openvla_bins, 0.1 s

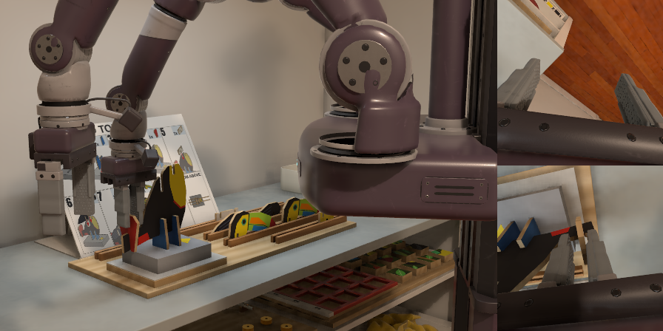R -225 101 1356, -1 98 19, -69 13 -71, 20. L -242 68 967, 0 98 19, -15 19 -97, 94. Base. Camera 1267, 0 -98 -19

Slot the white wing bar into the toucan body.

128 123 127 128 128 128 55 128 128 128 128 128 128 255 128 128 128
